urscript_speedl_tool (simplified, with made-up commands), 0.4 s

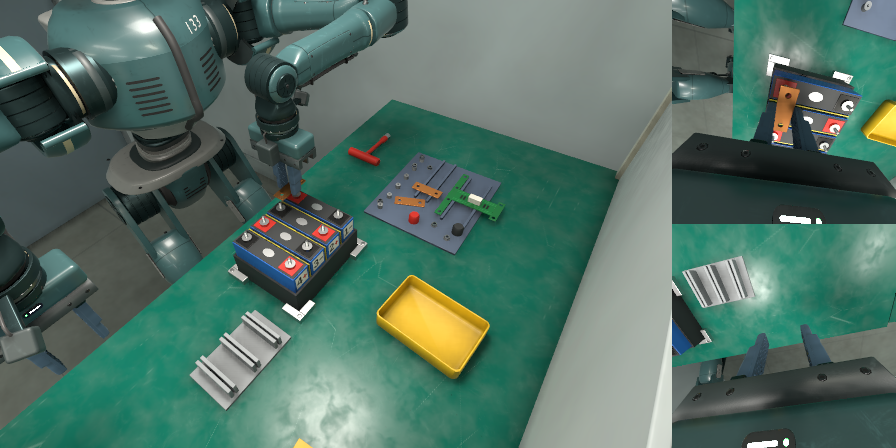R -335 434 210, 0 100 0, -59 0 -81, 46. L -108 478 548, 0 100 1, 81 1 -59, 23. Base. Camera 1425, -3 73 68, 100 4 0

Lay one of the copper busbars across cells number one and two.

right: speedl(in_tool([0.000, 0.000, 0.000, 0.00, 0.00, 0.00]), a=5)
right: rq_move(149)
left: speedl(in_tool([-0.015, -0.007, 0.005, 0.00, 0.00, 0.00]), a=5)
left: rq_move(255)
set_base([0.000, 0.000, 0.000])
